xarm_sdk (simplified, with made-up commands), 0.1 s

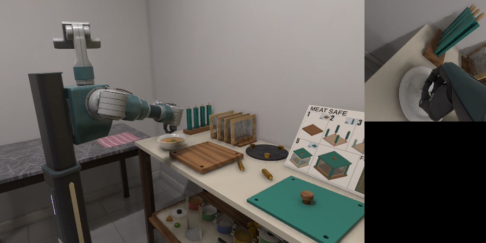R 648 115 30, 0 0 -100, 97 -24 0, 0, tips 18 40 106, 20 52 108, 7 43 67, -9 40 59, -21 40 53. Base. Camera -413 -911 476, 73 64 -24, 64 -76 -5
arm.set_servo_cartesian([647.9, 115.2, 30.1, 179.9, -0.2, 76.1])
arm.set_gripper_position(0)
arm.move_thumb(17.8, 40.2, 106.0)
arm.move_index(19.7, 51.5, 107.5)
arm.move_middle(6.8, 43.4, 66.7)
arm.move_ring(-9.4, 40.2, 58.9)
arm.move_little(-21.1, 39.6, 53.5)
base.move(0.0, 0.0, 0.0)

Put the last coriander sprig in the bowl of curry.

arm.set_servo_cartesian([631.2, 98.7, 64.5, 180.0, -0.1, 76.2])
arm.move_thumb(17.7, 44.1, 104.0)
arm.move_index(20.2, 48.6, 105.5)
arm.move_middle(6.8, 43.4, 64.7)
arm.move_ring(-10.4, 41.2, 57.7)
arm.move_little(-20.8, 39.7, 53.3)
base.move(-0.1, -0.1, 0.0)
